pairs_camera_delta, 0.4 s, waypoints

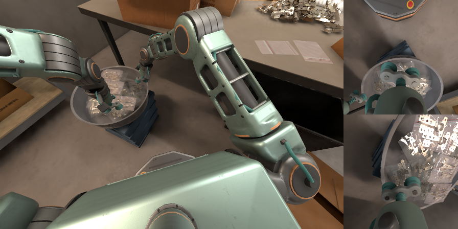R -184 -207 701, -40 44 80, -83 21 -52, 40. L -249 -27 489, 0 48 87, -96 23 -13, 40. Camera 1091, 0 -48 -88

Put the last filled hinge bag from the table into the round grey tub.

R: position x=+56 y=+8 z=-45 rotation rx=-0.3 ry=+0.1 rz=-0.2 | L: position x=+0 y=+0 z=+0 rotation rx=+0.1 ry=+0.0 rz=+0.0
